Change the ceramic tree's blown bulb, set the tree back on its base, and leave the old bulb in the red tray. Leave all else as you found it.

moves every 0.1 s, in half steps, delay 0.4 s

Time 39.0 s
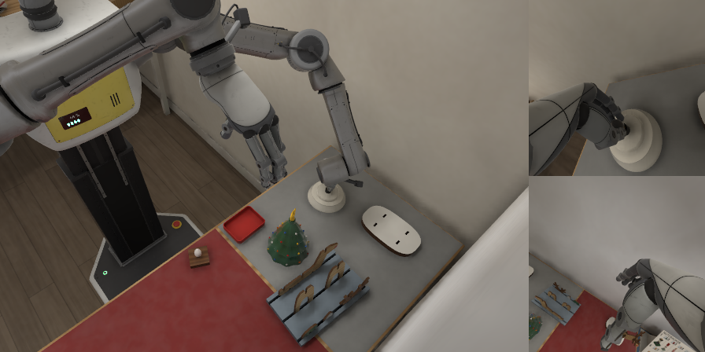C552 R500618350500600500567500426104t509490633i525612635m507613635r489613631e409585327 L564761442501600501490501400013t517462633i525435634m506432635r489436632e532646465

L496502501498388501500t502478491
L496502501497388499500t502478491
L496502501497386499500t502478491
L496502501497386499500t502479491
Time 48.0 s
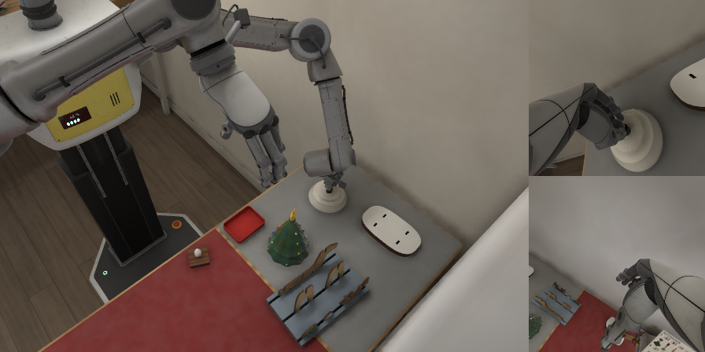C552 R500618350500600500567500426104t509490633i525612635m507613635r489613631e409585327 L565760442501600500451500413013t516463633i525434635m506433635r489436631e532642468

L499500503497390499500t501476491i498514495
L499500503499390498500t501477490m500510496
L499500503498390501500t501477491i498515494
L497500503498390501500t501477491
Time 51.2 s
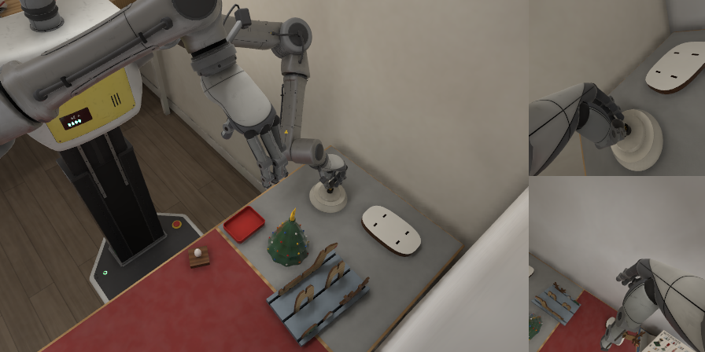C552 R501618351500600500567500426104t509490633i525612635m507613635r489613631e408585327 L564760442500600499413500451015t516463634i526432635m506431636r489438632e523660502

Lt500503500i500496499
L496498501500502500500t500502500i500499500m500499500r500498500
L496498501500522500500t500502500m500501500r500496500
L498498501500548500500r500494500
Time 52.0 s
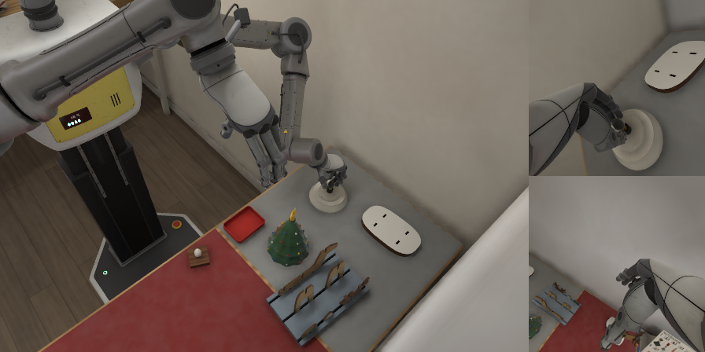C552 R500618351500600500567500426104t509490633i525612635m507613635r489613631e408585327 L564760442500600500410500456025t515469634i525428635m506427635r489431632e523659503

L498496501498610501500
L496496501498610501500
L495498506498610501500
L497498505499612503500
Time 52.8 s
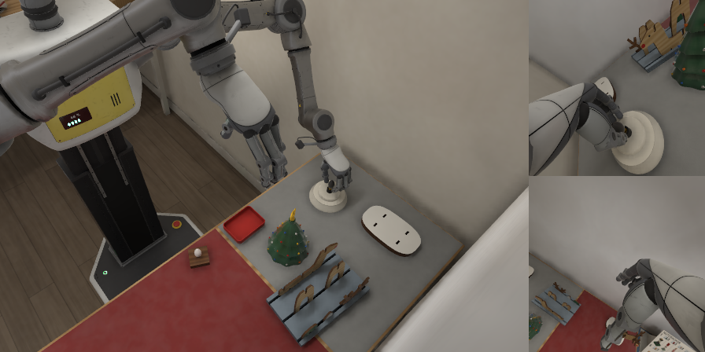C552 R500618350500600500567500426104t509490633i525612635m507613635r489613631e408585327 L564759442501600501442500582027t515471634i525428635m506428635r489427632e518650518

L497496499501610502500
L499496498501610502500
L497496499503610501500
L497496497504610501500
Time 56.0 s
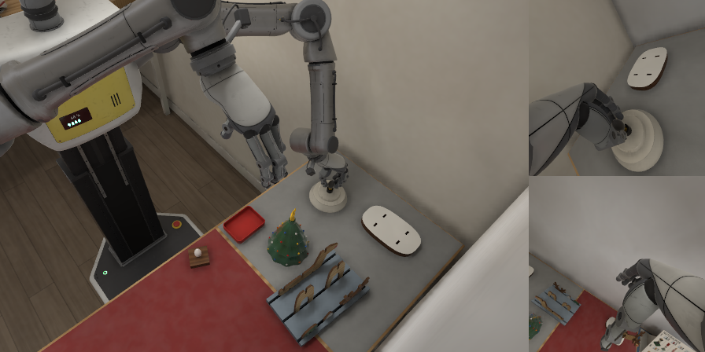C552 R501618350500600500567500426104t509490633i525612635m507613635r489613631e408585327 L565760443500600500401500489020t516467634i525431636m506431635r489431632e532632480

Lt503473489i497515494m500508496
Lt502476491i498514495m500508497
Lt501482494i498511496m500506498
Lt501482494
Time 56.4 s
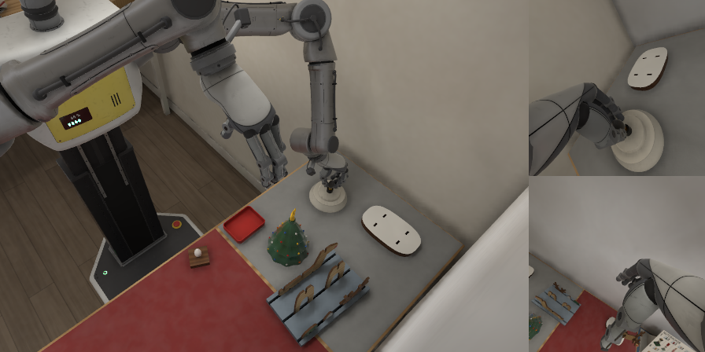C552 R501618351500600500567500426104t509490633i525612635m507613635r489613631e408585327 L565760443500600500401500489014t516464634i525434635m506433635r489438631e532632480

Lt501482494
Lt501482494
Lt501482494
Lt501482494
Lt501482494
Lt501482494
Lt501481494
Lt501481494
Lt501481494
Lt501482493
L498496501500490500500t501482493
L498496501500466500500t501482493
L498498501500436500500t501482494
L497498499500410500500t501480493i499512496m500507497
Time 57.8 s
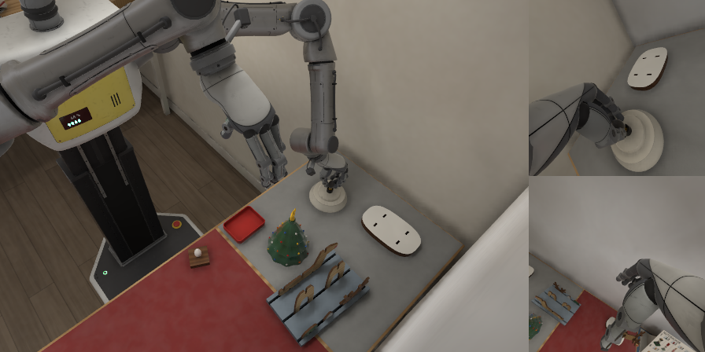C552 R500618351500600500567500426104t509490633i525612635m507613635r489613631e408585327 L565760443500600500401500489014t516463634i525434635m507433635r489439632e532632480

L497498499500396500500t502477491i498513495
L499498498500392500500t502475490i498515495m500508497e499544452
L499498498500392500500t502474489
L497498499500390500500t502474490
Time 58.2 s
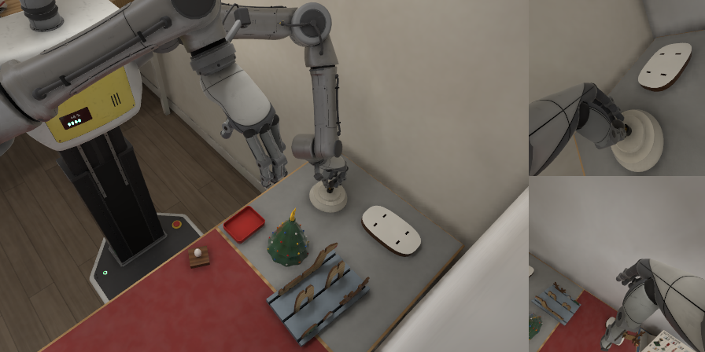C552 R500618351500600500567500426104t509490633i525612635m507613635r489613631e408585327 L565760443500600500409500459013t516463634i525435635m507433635r489439632e532634477

L500498500500390500500t502474489m499509496
L500498500500390500500t502474489i497515494
L498498501498390501500t502475490
L499498503498390501500t502475490i497516494
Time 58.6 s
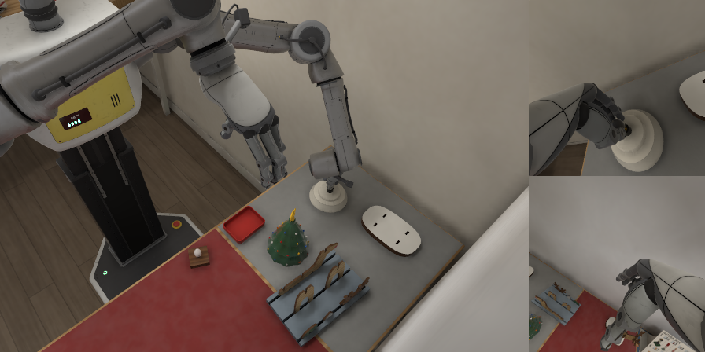C552 R500618351500600500567500426104t509490633i525612635m507613635r489613631e408585327 L565760442501600500463500407013t516463633i526435636m507433635r489439632e532642469

L499498503498390501500t502475490
L496498501498392501500t502475490
L496498501497392499500t502475490
L496498501499392498500t502475490
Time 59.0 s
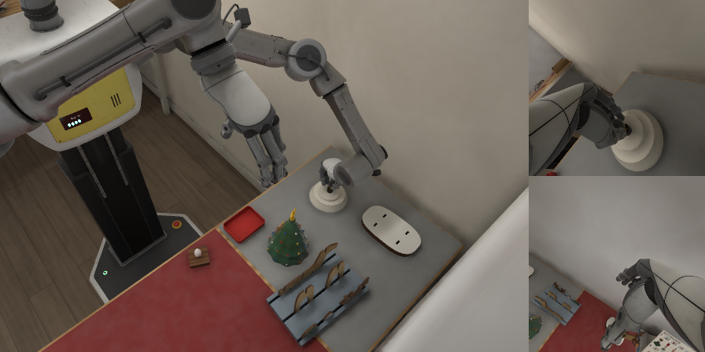C552 R501618351500600500567500426104t509490633i525612635m507613635r489613631e408585327 L566760442500600500539500408012t516462633i526435635m506433635r489439632e531653465

L497498503499392498500t502475490
L497498503497390499500t502475490
L495498504497392499500t502475490
L495498504497390499500t502475490
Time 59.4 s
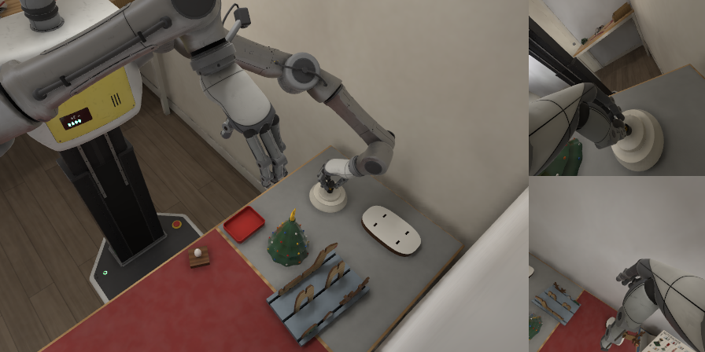C552 R501618351500600500567500426104t509490633i525612635m507613635r489613631e408585327 L566760443500600500592500462012t516462633i526435635m506433635r489439632e528664466

L495498504497390499500t502475490e486482614
L495498504497390499500t502475490
L494498502497390499500t502475490
L494498502497390499500t502475490
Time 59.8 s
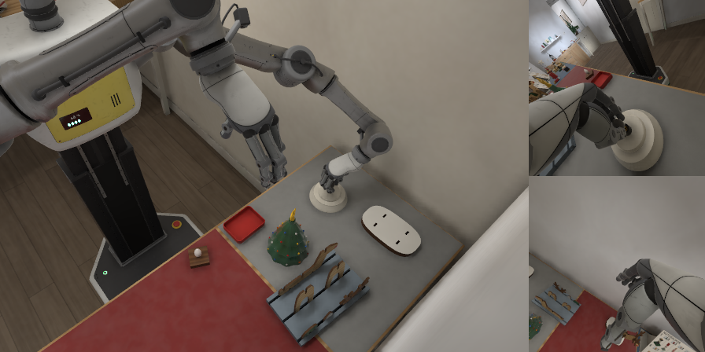C552 R500618351500600500567500426104t509490633i525612635m507613635r489613631e408585327 L566760443500600501593500537012t516463634i526435635m506433635r489439632e526668479

L496498501497392499500t502475490
L496498499497390497500t502475490
L496498499499390496500t502475490
L495496497499392498500t502475490
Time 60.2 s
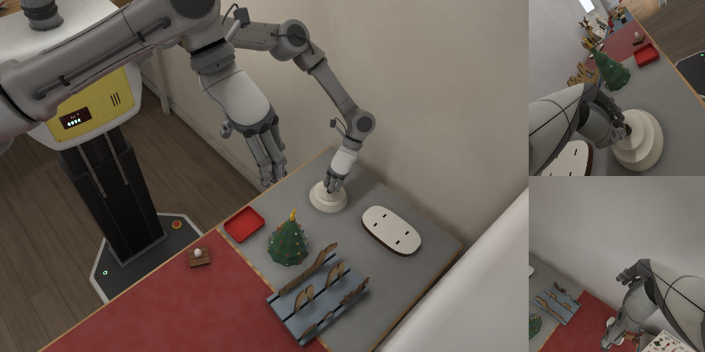C552 R500618351500600500567500426104t509490633i525612635m507613635r489613631e408585327 L565759443499600501540499592012t516463634i526435635m506433635r489439632e522662503

L495496497499392498500t502475490
L497496497499392498500t502475490m500508497e518468477
L495496497499390498500t502474490e518494469
L492498501502390499500t502475490
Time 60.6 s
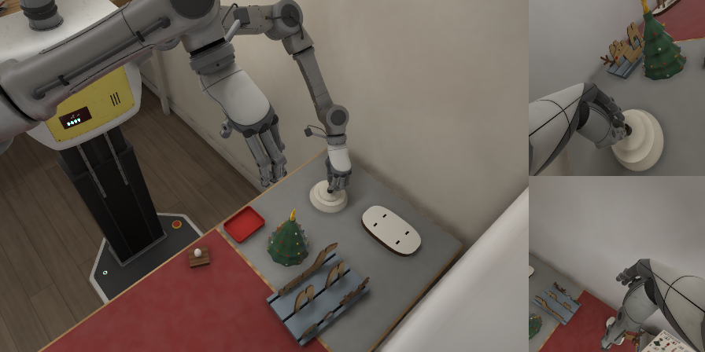C552 R500618351500600500567500426104t509490633i525612635m507613635r489613631e408585327 L565759443499600501464499593012t516462634i526435635m506433635r489439632e517654518

L492496502504392499500t502475490e520530450
L492496502504392499500t502475490e520536443
L491498499504400499500t502475490e518544438
L493500498504416501500t502475490m500509496e513542443
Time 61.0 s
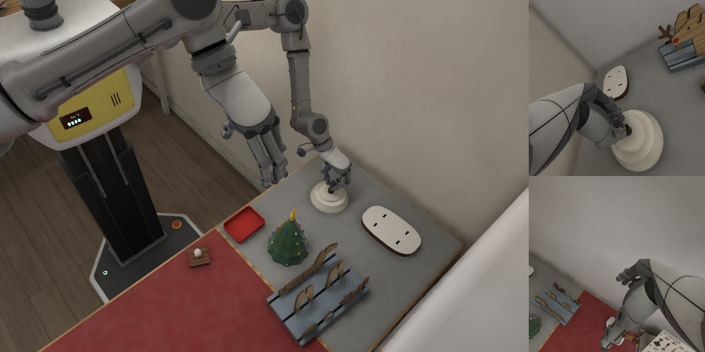C552 R501618350500600500567500426104t509490633i525612635m507613635r489613631e408585327 L565759442499600499413500549012t516463634i526435635m506433635r489439632e520648515

L493498498504442501500t502475490
L492498501504472501500t502475490
L494498502504492499500t502475490
Lt502475490i496517493
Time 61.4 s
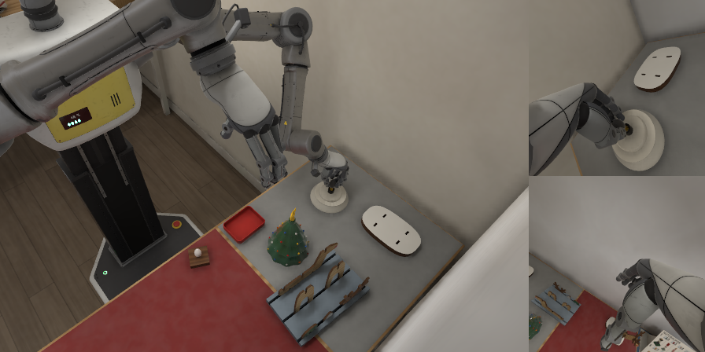C552 R501618350500600500567500426104t509490633i525612635m507613635r489613631e408585327 L565759442500600498405500469012t516462634i526435636m506433635r489439632e523654506

Lt502475490
L494492500t502475490
L493478498t502475490
L481470493503508501500t502475490
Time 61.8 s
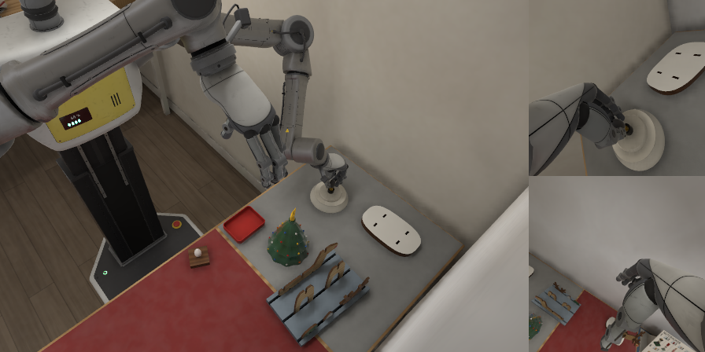C552 R501618351500600500567500426104t509490633i525612635m507613635r489613631e408585327 L565759442500600500413500451012t516462634i526435635m506433635r489439632e524657501

L461472483508520499500t501479492i498515495m500508497
L443478474514530498500t501479492e506496486
L433482469516534497500t501478491e507500481
L429484468516536497500t502475490i497517493m500509496
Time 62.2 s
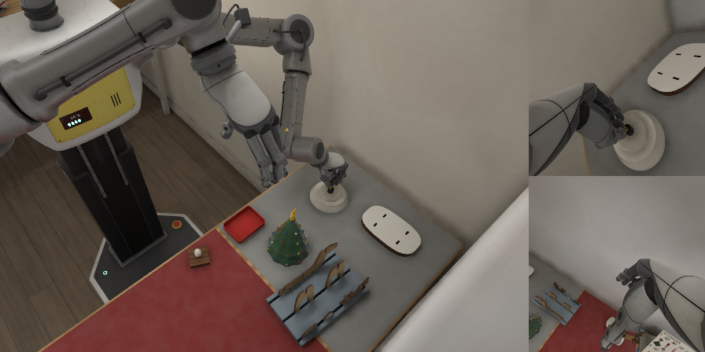C552 R501618351500600500567500426104t509490633i525612635m507613635r489613631e408585327 L565758442500600500413500451013t516462634i525434635m506433635r489439632e524657501

L429486468516536497500t502475490
L429488468518536496500t502476490
L429492468518536498500t502476490
L427496469516536499500t502476490e504520467
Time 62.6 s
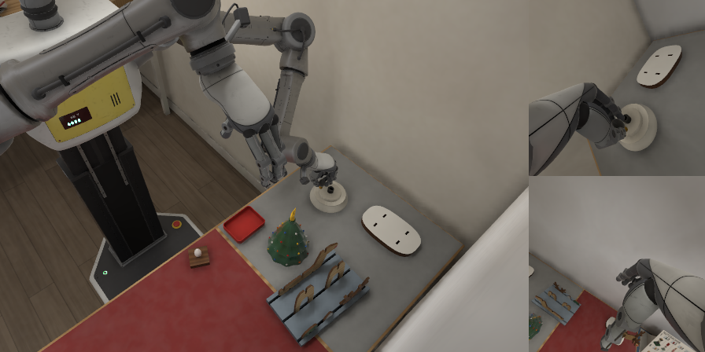C552 R500618351500600500567500426104t509490633i525612635m507613635r489613631e408585327 L553753438503600509405506470013t517462633i525434636m506433635r489439632e525655500

L427500469516536497500t501476490e505520463
L429502468516536497500t501475490
L428506471516536497500t501475490
L428510471516534499500t501476490
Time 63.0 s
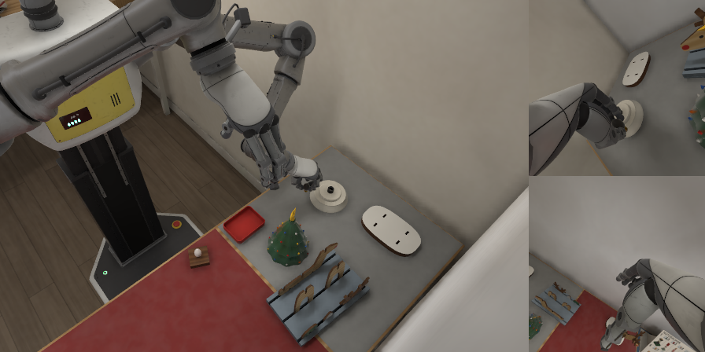C552 R500618351500600500567500426104t509490633i525612635m507613635r489613631e408585327 L539751431509598520401510497012t516462633i525434635m506433635r489439632e526658496

L428514471516534499500t501476490e497534451
L430514470516536497500t501475490e496532449
L428516471516536497500t501475490e493534446
L427516469516534497500t501476490e491536444
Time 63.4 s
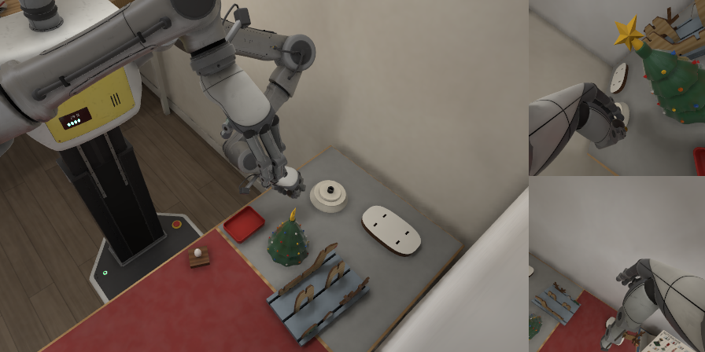C552 R500618350500600500567500426104t509490633i525612635m507613635r489613631e409585327 L527751426516595526403511520012t516462633i525434635m506433635r489439632e526663489

L430514470516534497500t501476490e490532442
L428516471516536497500t501476490e488530441
L428516472516536499500t501476490e485528440
L433514473516532497500t501476490
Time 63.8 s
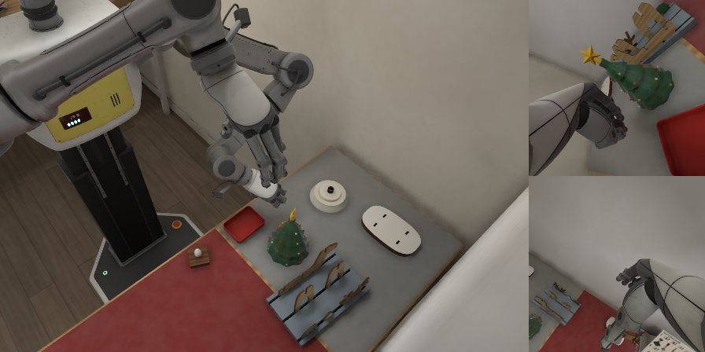C552 R500618351500600500567500426104t509490633i525612635m507613635r489613631e409585327 L511755420527591532413509548012t516462633i525434635m506433635r489439632e525671479

L442512476514528498500t501476490
L457508484510520499500t501476490
L479502492504510501500t501476490
Lt501476490
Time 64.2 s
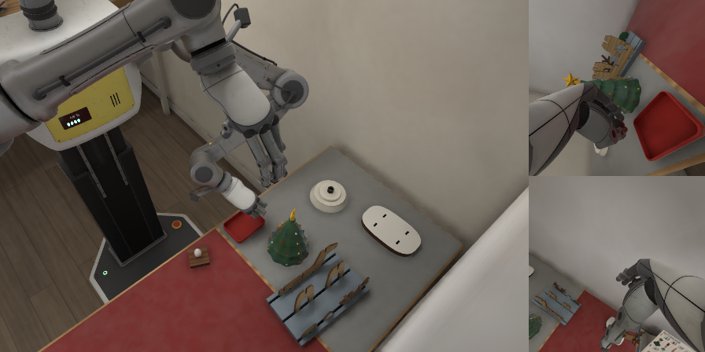C552 R500618351500600500567500426104t509490633i525612635m507613635r489613631e409585327 L499758414536587534426505567012t516462633i525434635m506433635r489439632e522678467

Lt501476490
Lt501476490
Lt501476490
Lt501476490
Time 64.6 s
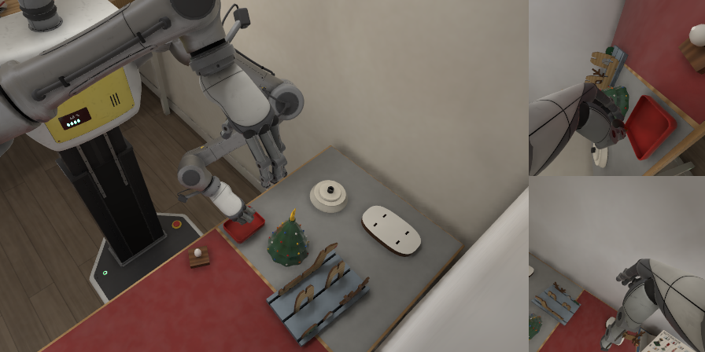C552 R500618350500600500567500426104t509490633i525612635m507613635r489613631e409585327 L491759411542584534437500578012t516462633i525434635m506433635r489439632e519682460

L496500499t500476490
Lt500476490
Lt500476490
Lt500476490
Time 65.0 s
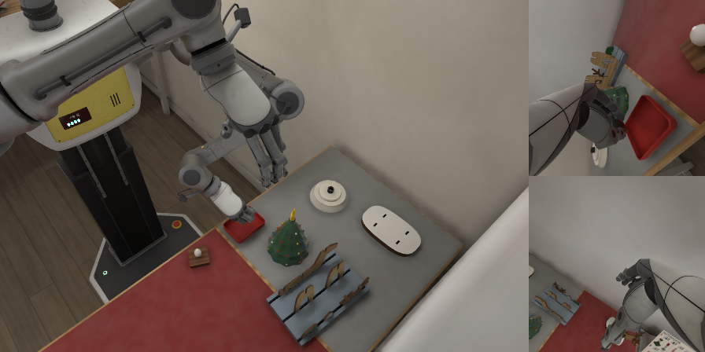C552 R501618351500600500567500426104t509490633i525612635m507613635r489613631e409585327 L491759411542584534437500577012t516462633i525434635m506433635r489439632e519682460

Lt500476490
L498500501t500476490
L500514500t500476490
L501530502t500476490e494508495
L501540502t500476490e492512494
L501540502t500476490e492514496
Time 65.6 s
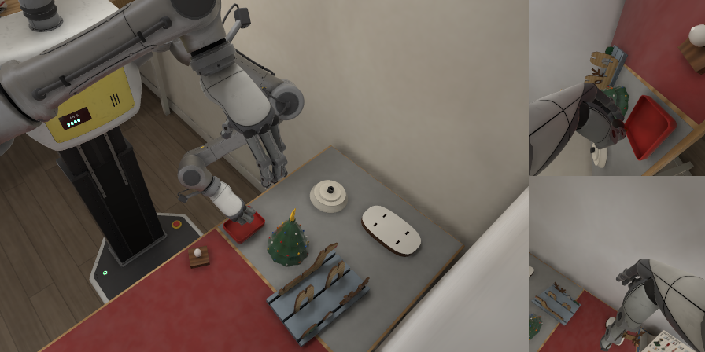C552 R500618351500600500567500426104t509490633i525612635m507613635r489613631e409585327 L491760411542584534437500577012t516462633i525434635m506433635r489439632e519682460

L501534502t500476490e491514499
L498526501t500480493i498514495m500507497e493510498
L498514501t500492498i499505499m500503499
Lt500501500i500499500m500499500
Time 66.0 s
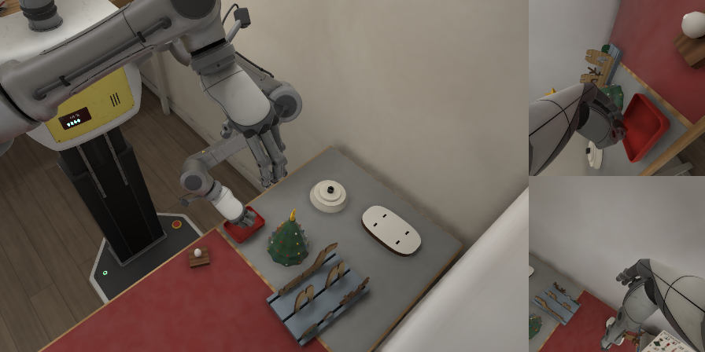C552 R500618351500600500567500426104t509490633i525612635m507613635r489613631e409585327 L492766411542584535437500577012t516462633i525434635m506433635r489439632e518683459

Lr500499500
Li500499500m500499500r500498500
Lt500500499m500499500r500498500
Lt500502500i500498500m500497500r500497500
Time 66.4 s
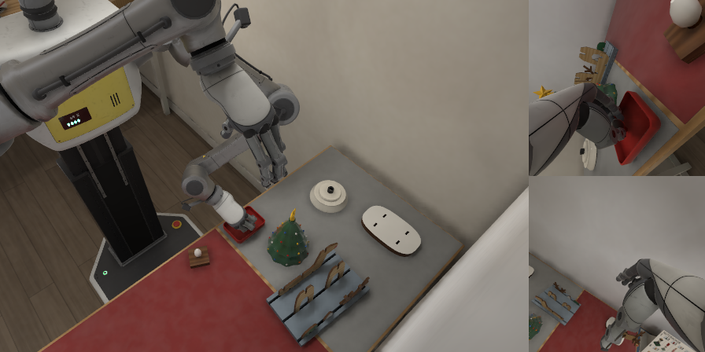C552 R500618351500600500567500426104t509490633i525612635m507613635r489613631e409585327 L492771411542584535437500577014t516463634i525434636m506433635r489439632e516686459

Lt499504500i499496500m500496500r500496500
Li499496499
Lt499503501m500499500r500495500
Lm500501500r500494500
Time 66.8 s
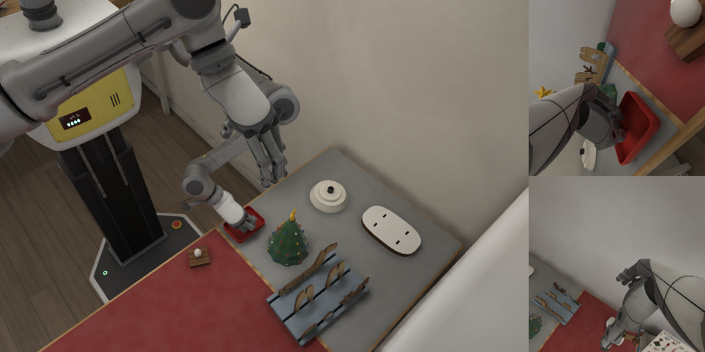C552 R500618351500600500567500426104t509490633i525612635m507613635r489613631e409585327 L492771411542584534437500577017t516465633i525432636m506431635r489437632e517686459

Lt500501500
Lt500501500i500501501
hold
hold
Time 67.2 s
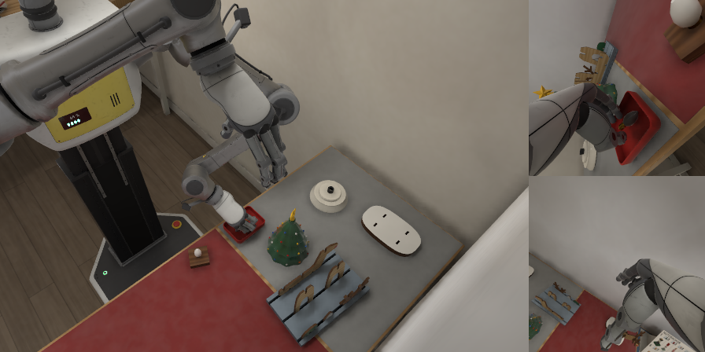C552 R500618351500600500567500426104t509490633i525612635m507613635r489613631e409585327 L492771411542584534437500577025t515469634i524428635m506428635r489433632e517686459

hold
L496482499
L495466497t500501500i501499500m500499500r500499500
L489456493497498503500t499504500i501496500m500496500r500496500
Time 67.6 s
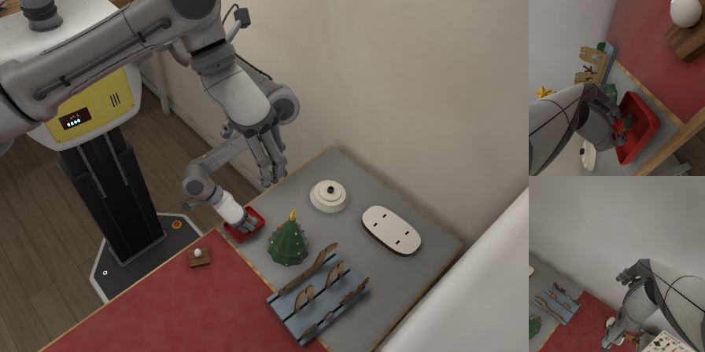C552 R500618351500600500567500426104t509490633i525612635m507613635r489613631e409585327 L492771411542584534437500577026t515470634i524429636m506429635r489428632e517686459

L484452488494496506500e510482499
L469446476485490513500e510484497
L457444465479486519500
L444450455474484523500
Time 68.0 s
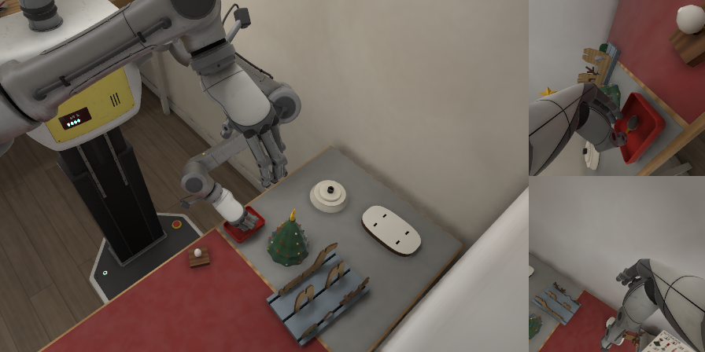C552 R500618351500600500567500426104t509490633i525612635m507613635r489613631e409585327 L492767411542584534437500577027t515471634i525428636m506428635r489427632e517685460

L436464449472484526500m500499500e488518489
L426484439474484525500t500502500i499498500m500498500r500498500e475534474
L418502434474486523500t500501500i499499500m500499500r500499500e462548466
L417516432475486521500t500503500i500497500m500497500r500497500e455554464
